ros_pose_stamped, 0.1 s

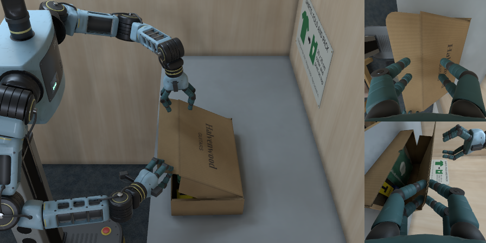R 456 -172 198, 55 82 -17, 11 14 98, 0, tips 19 -3 129, 19 10 130, -19 4 128, -19 -9 131. L 500 76 254, 11 0 -99, 99 0 11, 57, tips 18 36 131, 19 -36 131, -19 -36 131, -19 37 131. Base. Camera 515 -1126 1222, 0 75 -66, 100 -1 -1
right_pose: {position: {x: 0.4558, y: -0.1722, z: 0.1984}, orientation: {x: 0.227, y: 0.732, z: 0.617, w: 0.182}}
right_gripper: {position: 0.0000}
right_thumb: {thumb_x: 0.0186, thumb_y: -0.0034, thumb_z: 0.1285}
right_index: {index_x: 0.0186, index_y: 0.0105, index_z: 0.1304}
right_middle: {middle_x: -0.0186, middle_y: 0.0042, middle_z: 0.1279}
right_ring: {ring_x: -0.0186, ring_y: -0.0093, ring_z: 0.1311}
left_pose: {position: {x: 0.5001, y: 0.0761, z: 0.2542}, orientation: {x: 0.706, y: 0.706, z: 0.037, w: 0.038}}
left_gripper: {position: 0.0566}
left_thumb: {thumb_x: 0.0184, thumb_y: 0.0365, thumb_z: 0.1314}
left_index: {index_x: 0.0186, index_y: -0.0364, index_z: 0.1313}
left_middle: {middle_x: -0.0186, middle_y: -0.0362, middle_z: 0.1312}
left_ring: {ring_x: -0.0186, ring_y: 0.0365, ring_z: 0.1311}
base: {forward: 0.0000, left: 0.0000, turn_left: 0.000}

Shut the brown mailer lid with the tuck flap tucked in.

right_pose: {position: {x: 0.4567, y: -0.1715, z: 0.1900}, orientation: {x: 0.169, y: 0.729, z: 0.614, w: 0.252}}
right_thumb: {thumb_x: 0.0185, thumb_y: 0.0052, thumb_z: 0.1241}
right_index: {index_x: 0.0186, index_y: -0.0128, index_z: 0.1181}
right_middle: {middle_x: -0.0186, middle_y: -0.0100, middle_z: 0.1187}
right_ring: {ring_x: -0.0186, ring_y: 0.0164, ring_z: 0.1163}
left_pose: {position: {x: 0.5013, y: 0.0762, z: 0.2447}, orientation: {x: 0.706, y: 0.706, z: 0.037, w: 0.039}}
left_gripper: {position: 0.0567}
left_thumb: {thumb_x: 0.0184, thumb_y: 0.0363, thumb_z: 0.1314}
left_index: {index_x: 0.0186, index_y: -0.0368, index_z: 0.1313}
left_middle: {middle_x: -0.0186, middle_y: -0.0366, middle_z: 0.1313}
